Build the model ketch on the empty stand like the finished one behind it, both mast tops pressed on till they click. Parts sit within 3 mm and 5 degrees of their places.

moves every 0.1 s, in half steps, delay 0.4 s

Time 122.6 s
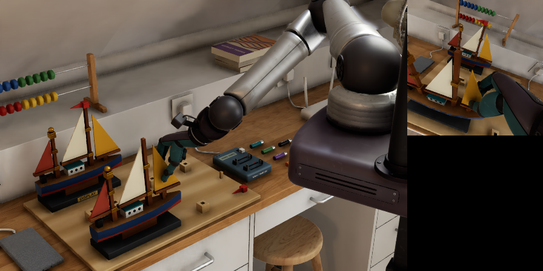C527 R476688570468593481439495579000t515540624i524553625m506554625r490542556l478541551e574598603

Rt500492500i500508500m500508500r500499504l500500503
Rt500494500i500506500m500505500l500499503
Rt500497500r500499507l501498506
Rl500499503
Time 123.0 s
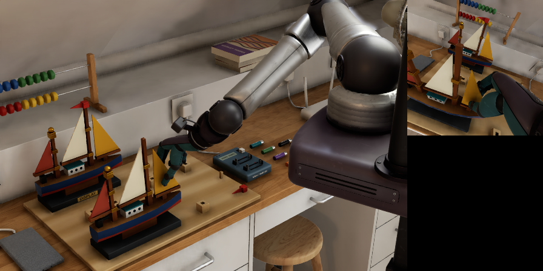C527 R476690569468593481439495579002t515538625i524555626m506555625r490542556l478541551e573600603

Rr500500504
R502498501t500497500i500503500m500504500l500500502
R513496509r500500502
R526494520t500497500m500503500e535490500
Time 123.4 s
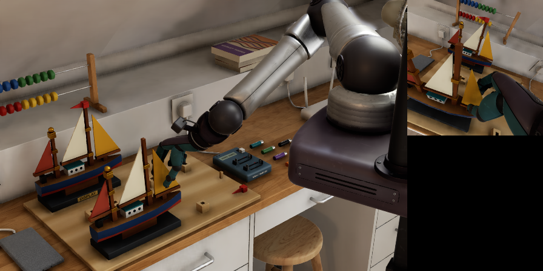C527 R476690569468593481439495579015t515532625i524562625m506562625r490541561l478540554e573600603

R550496536501500498500l500500502e556478499
R565498548503500495500e570470497
R567502546505500495500
R554504537505498495500l501499501
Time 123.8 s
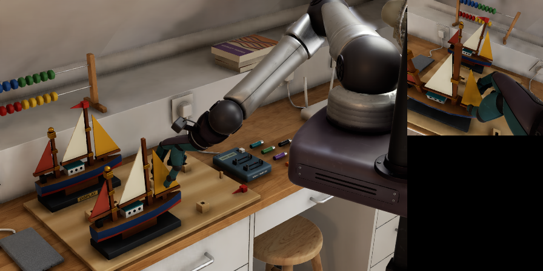C527 R476690570468593481439495579019t515530625i524564625m506565625r490541565l478540557e574600603

R533504520503498495500
R515502510
hold
hold
